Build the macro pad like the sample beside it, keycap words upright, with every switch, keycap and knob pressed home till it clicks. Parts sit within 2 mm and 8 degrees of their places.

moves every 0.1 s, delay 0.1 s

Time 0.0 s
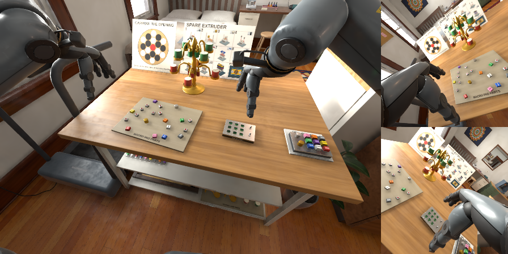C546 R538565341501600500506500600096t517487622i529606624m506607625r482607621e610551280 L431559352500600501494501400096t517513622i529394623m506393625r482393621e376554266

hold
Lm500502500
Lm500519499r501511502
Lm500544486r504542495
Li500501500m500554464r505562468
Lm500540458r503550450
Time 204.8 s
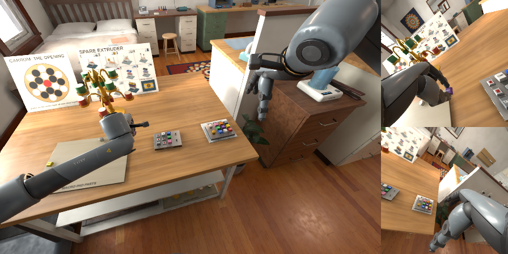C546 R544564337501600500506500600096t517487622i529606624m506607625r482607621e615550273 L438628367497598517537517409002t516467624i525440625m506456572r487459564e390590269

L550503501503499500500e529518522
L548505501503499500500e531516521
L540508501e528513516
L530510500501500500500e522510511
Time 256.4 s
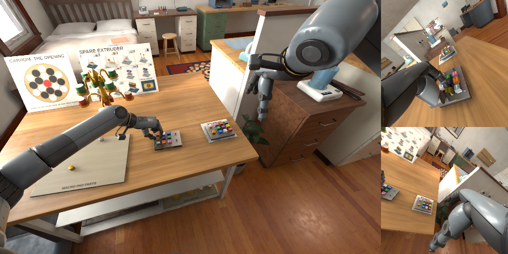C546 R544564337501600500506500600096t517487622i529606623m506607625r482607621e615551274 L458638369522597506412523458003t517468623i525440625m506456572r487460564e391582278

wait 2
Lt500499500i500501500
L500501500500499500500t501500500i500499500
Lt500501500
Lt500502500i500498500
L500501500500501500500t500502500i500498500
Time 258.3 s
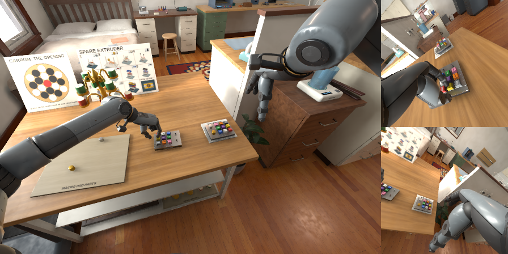C546 R544564337501600500506500600096t517487622i529606623m506607625r482607621e615551274 L455635368504600499410503458008t517470623i525436625m506456575r487460567e390577282

hold
hold
L500506500
L500512500500499500500
L500515499
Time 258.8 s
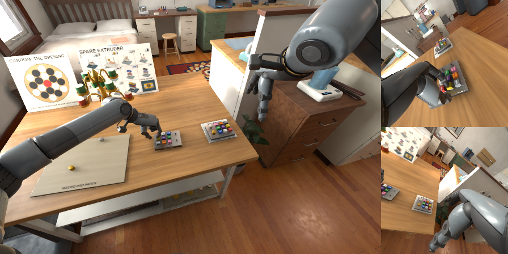C546 R544564337501600500506500600096t517487622i529606624m506607625r482607621e615551274 L455636369505600499410504457007t517470623i525438624m506456575r487460567e391578282

L499517499
L498518499
Li500496502
Li500494503
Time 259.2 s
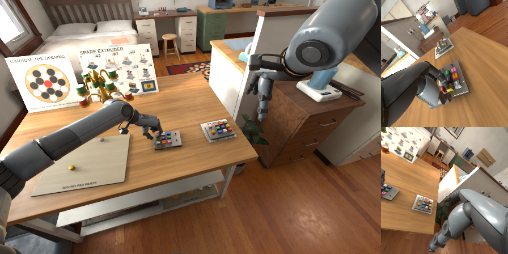C546 R544564337501600500506500600096t517487622i529606624m506607625r482607621e615551275 L456637370506600500410506457005t517470623i525441623m506456575r487460567e391579283

Li500492503
Li501491504
Li501490504
Li501489504
hold
L496516498t500502500i501486503
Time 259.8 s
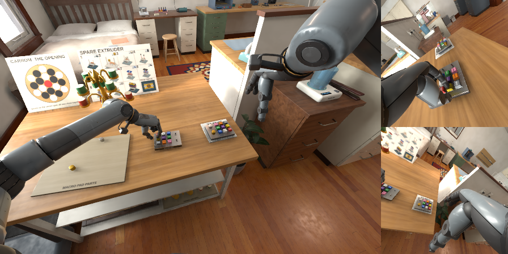C546 R544564337501600500506500600096t517487622i529606623m506607625r482607621e615551275 L455637370506600501410506457006t517470623i525441624m506456575r487460567e391579283

L497508499t500504500i501483502
L497500499i501483502
L500493500i501484502
L500487500
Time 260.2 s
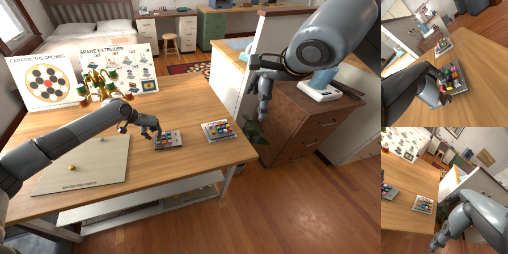C546 R544564337501600500506500600096t517487622i529606623m506607625r482607621e615551273 L455636368505600499410504457016t516474623i526427626m506456575r487460567e391577281

L492481500501497501500i499505499
L481480500500494501500i499510498
L466484500500489500500i499509498e482482484
L453489501500484500500
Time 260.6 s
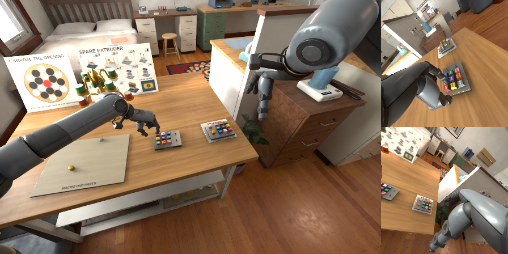C546 R544564337501600500506500600096t517487622i529606623m506607625r482607621e615551274 L449628368504600500413503451015t516474623i526430625m506456575r487460567e385572278

L448494501500482500500i500502500
L447498501500482501500
L447501501500482501500
L448503501501482501500
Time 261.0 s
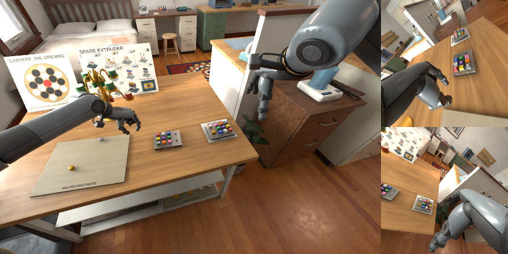C546 R544564337501600500506500600096t517487622i529606623m506607625r482607621e615551274 L426626369503600501429503429013t516474623i525433625m506456575r487460567e378565268

L448506501501483501500
L448508501500483500500
L449511500500482500500e495492490
L451513500500483501500e496493492
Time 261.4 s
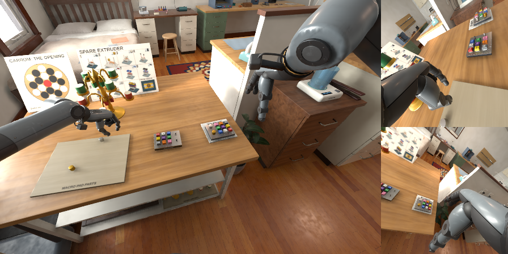C546 R544564337501600500506500600096t517487622i529606623m506607625r482607621e615551274 L403629369503600502451503413013t516474623i525433625m506456575r487460567e375562261

L460516500500487501500
L473518501500491501500
L487516501500495501500
L496512500
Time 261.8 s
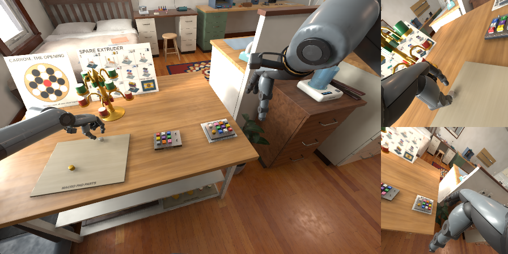C546 R544564337501600500506500600096t517487622i529606624m506607625r482607621e615551274 L388635369502600502467503406013t516474623i525433625m506456575r487460567e375563260

L500506499
L501502499
hold
hold
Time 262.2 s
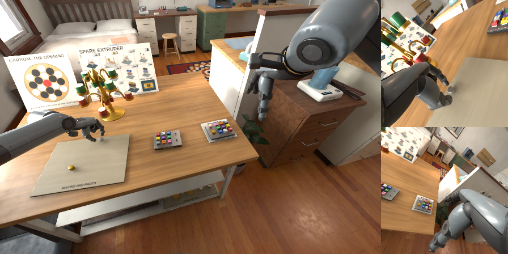C546 R544564337501600500506500600096t517487622i529606623m506607625r482607621e615551274 L388638369501600502468503405013t516474623i525433625m506456575r487460567e375564261

hold
L502504501
L504509502
L503511502
L501510501
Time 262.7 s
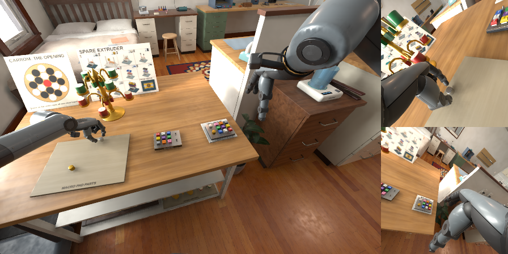C546 R544564337501600500506500600096t517487622i529606623m506607625r482607621e615551274 L389640370501600502467503406013t516474623i525433625m506456575r487460567e376566262

hold
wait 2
L501501500
hold
Lt501498500i500503500
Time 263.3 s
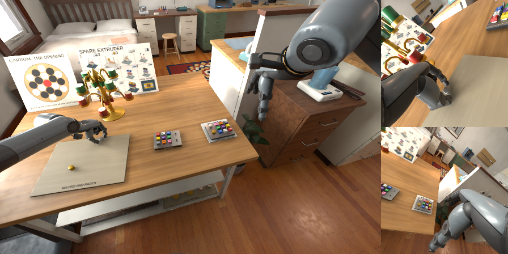C546 R544564337501600500506500600096t517487622i529606623m506607625r482607621e615551274 L389642370501600502467503405013t516474623i525433625m506456575r487460567e376567262

L500499500t501496500i500505500
L500498500i499505500
Lt500496500i500505500
L500498500t500496500i500505500
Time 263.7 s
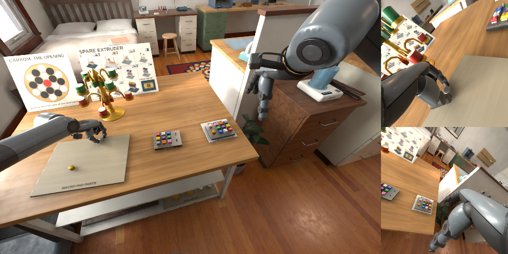C546 R544564337501600500506500600096t517487622i529606623m506607625r482607621e615551274 L389642370501600502467503405007t517471623i525438625m506456575r487460567e376567262

Lt500501500i500502500
Lt500499500i500502499m500500499r500500499
Lt501496499i500504498m500500498r500500498
Li500504499
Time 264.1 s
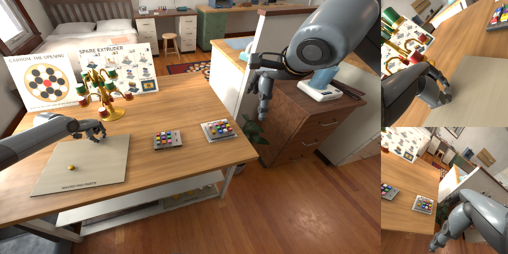C546 R544564337501600500506500600096t517487622i529606623m506607625r482607621e615551274 L389641370501600502467503405006t517471624i525440625m506456574r487460566e376566262

L499497500m500500498r500500498
L501492500
L507487500
L514484500
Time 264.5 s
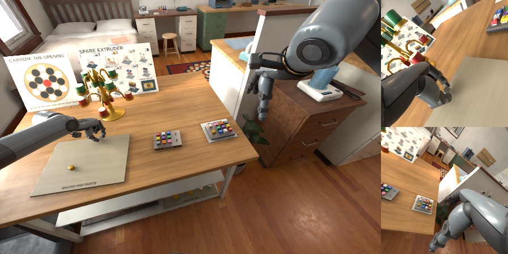C546 R544564337501600500506500600096t517487622i529606623m506607625r482607621e615551274 L390638370501600502467503405006t517470623i525440625m506456572r487460564e376565261

L528482499
L541483499
L549486499
L553489499
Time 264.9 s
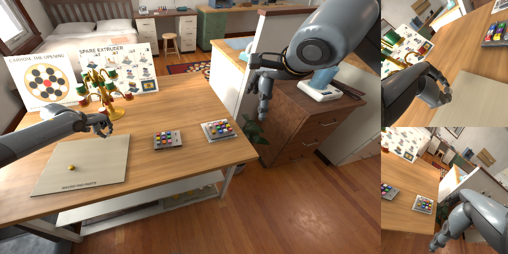C546 R544564337501600500506500600096t517487622i529606623m506607625r482607621e615551274 L406631370501600502467502405006t517470623i525440625m506456572r487460564e375563261

L554491499
L554493498501499499500
L553494498
L554495498
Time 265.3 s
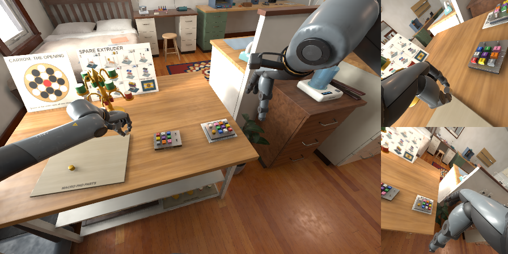C546 R544564337501600500506500600096t517487622i529606623m506607625r482607621e615551274 L430628369502600503468503405006t517470623i525440625m506456572r487460564e378570266

L554496499
L554498499e518518521
L555499498
L554500498
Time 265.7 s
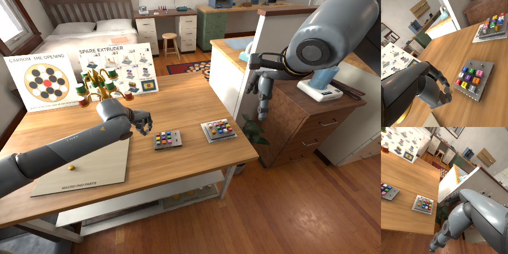C546 R544564337501600500506500600096t517487622i529606623m506607625r482607621e615551274 L454627368502600503468503405006t517470623i525440625m506456572r487460564e386579274

L554502498
L552504498
L544507498
L532510499
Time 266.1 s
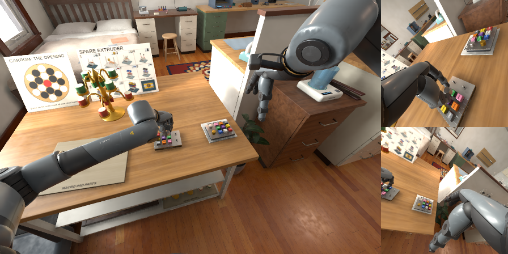C546 R544564336501600500506500600096t517487622i529606623m506607625r482607621e615551274 L476629368502600503468503405006t517470623i525440625m506456572r487460564e398587283

L517512499
L505512499
hold
L499502499500500500500
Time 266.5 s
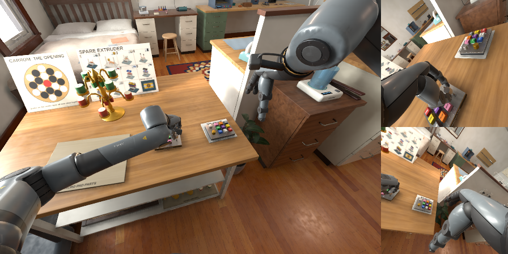C546 R544564337501600500506500600096t517487622i529606623m506607625r482607621e615551274 L480633368502600503468503405006t517470623i525440625m506456572r487460564e402590285

hold
L500500500
hold
hold
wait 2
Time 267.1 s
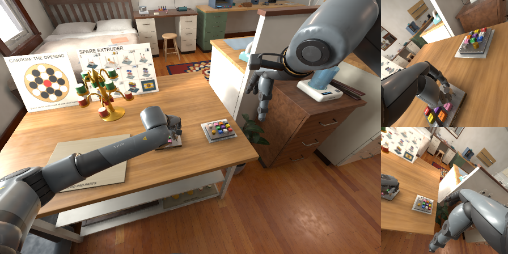C546 R544564337501600500506500600096t517487622i529606623m506607625r482607621e615551274 L480633368502600503468503405006t517470623i525440625m506456572r487460564e402590284

hold
L501502499500500499500
L501505498501500498500
L500506499
L500506499
L500508499
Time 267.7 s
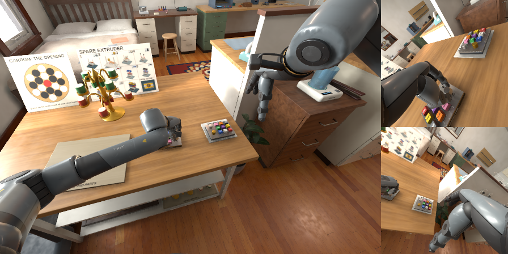C546 R544564337501600500506500600096t517487622i529606623m506607625r482607621e615551274 L481635367504600504468505405006t517470623i525440625m506456572r487460564e402591283

L500509500
hold
hold
hold
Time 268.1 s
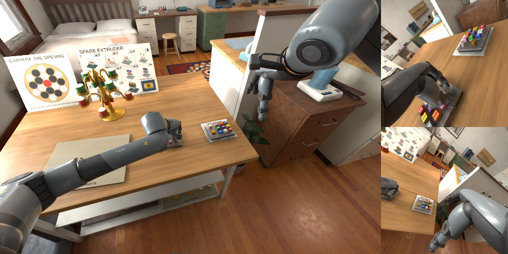C546 R544564337501600500506500600096t517487622i529606623m506607625r482607621e615551273 L481638367504600503468504405005t517470623i525440625m506456572r487460564e402592283

L500500500
hold
hold
hold
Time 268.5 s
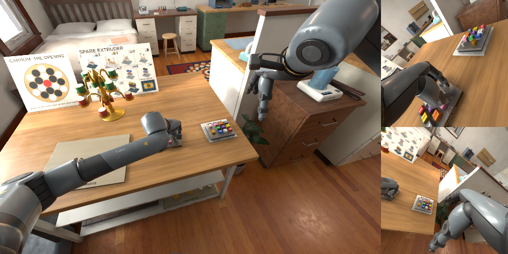C546 R544564337501600500506500600096t517487622i529606624m506607625r482607621e615551274 L481638367504600504468504405006t517470623i525440625m506456572r487460564e402592283

Lt500499500i500502500
L500500500500499500500t499500500i500501500
Lt500501500i500499500
L500499499500500500500t500502500i500498500
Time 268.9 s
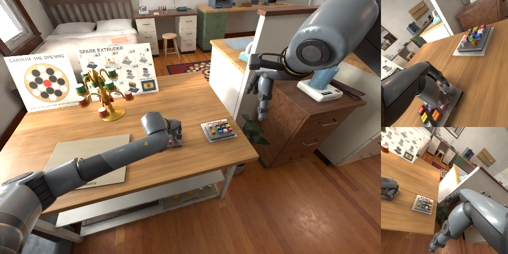C546 R544564337501600500506500600096t517487622i529606623m506607625r482607621e615551274 L481638367504600504469505405006t516471624i525440626m506456572r487460564e402592283

L500496499500501500500t500502500i500497500
L499493499t500503500i500497500e497493503
L498491498i501495500m500500501r500500501
L496491495499500500500m500500502r500500502
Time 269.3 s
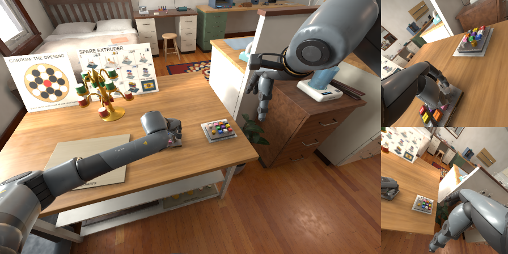C546 R544565337501600500506500600096t517487622i529606623m506607625r482607621e615551273 L480636367504600504468505405011t516474624i525436626m506456572r487460564e401590283

L493495491i500498499m500500502r500500502
L492499489499500501500m500500502
L495506492r500500501
L498511497499500500500
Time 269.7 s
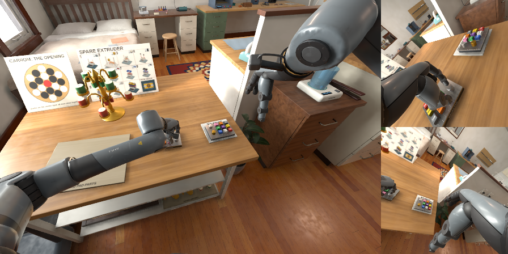C546 R544565337501600500506500600096t517487622i529606623m506607625r482607621e615551274 L478635363503600502468503405013t516474624i525433625m506456574r487460566e398590281

L500514499
L500518499
L499518498i500498501
L499517497i500497502
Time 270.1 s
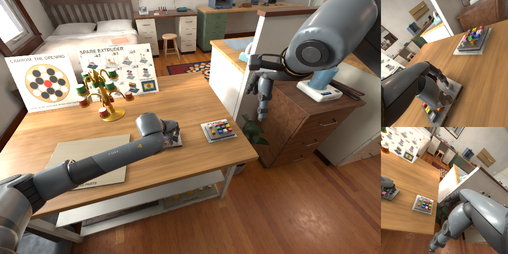C546 R544564337501600500506500600096t517487622i529606623m506607625r482607621e615551274 L478636364504600504468505405012t516474624i525436623m506456575r487460566e398591281

hold
Li500496502
Li500495502
hold
Li500494503
hold
L499516497i501493503
